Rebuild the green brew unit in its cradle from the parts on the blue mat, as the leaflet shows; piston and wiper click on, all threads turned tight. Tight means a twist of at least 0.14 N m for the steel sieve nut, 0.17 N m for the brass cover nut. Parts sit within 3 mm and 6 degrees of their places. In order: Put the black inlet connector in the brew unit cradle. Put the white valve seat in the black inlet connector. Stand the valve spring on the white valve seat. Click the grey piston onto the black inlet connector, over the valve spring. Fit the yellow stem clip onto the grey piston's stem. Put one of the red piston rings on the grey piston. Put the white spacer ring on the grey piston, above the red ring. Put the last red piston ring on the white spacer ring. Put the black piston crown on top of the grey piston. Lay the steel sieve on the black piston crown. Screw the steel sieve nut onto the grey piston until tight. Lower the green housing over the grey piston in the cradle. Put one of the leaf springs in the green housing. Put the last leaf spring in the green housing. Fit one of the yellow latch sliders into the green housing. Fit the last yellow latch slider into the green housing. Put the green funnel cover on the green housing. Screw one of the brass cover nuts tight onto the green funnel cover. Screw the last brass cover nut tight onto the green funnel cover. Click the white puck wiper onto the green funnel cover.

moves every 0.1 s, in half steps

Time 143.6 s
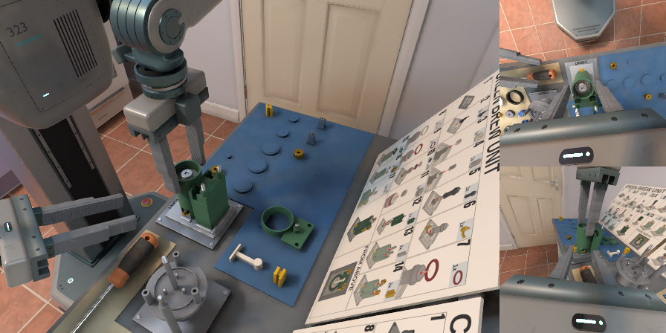C543 R444611344577534555558500419046e315566278 L466608360500600500550500587063e506526434

L536418529
L566460554500500500460
L590506573500500500460e542510588
L602530582500500500474
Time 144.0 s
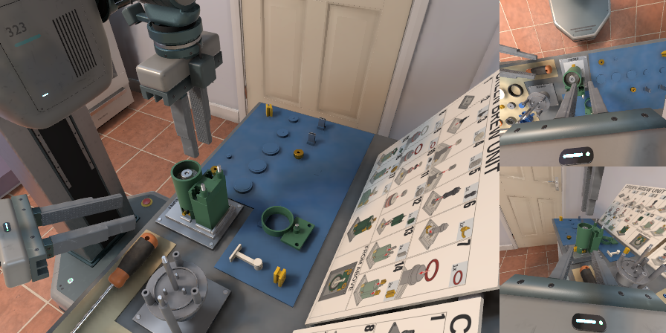C543 R444610344577534555558500419046e315566278 L475597366500600500550500587023e509522445

L604540583
L603542584
L604542583
L603542584
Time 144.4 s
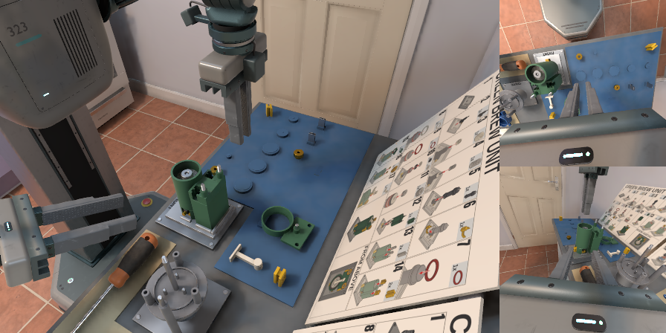C543 R444610344577534555558500419046e315566278 L492604380500600500550500587016e516528462

L604544583
L604542583
L606544583501498498500e515536589
L604542583
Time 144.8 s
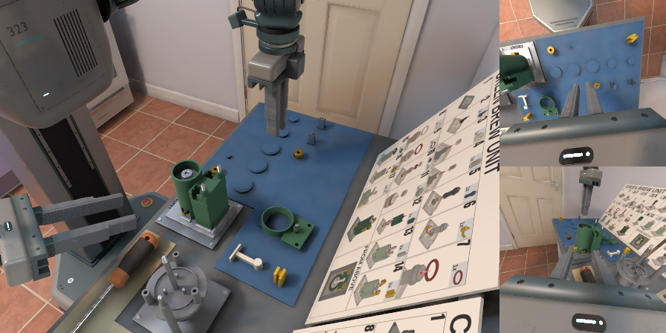C543 R444610344577534555558500419046e315566278 L510611394500600500550500587016e520535478

L600540580
L593540576
L577538561
L554536546
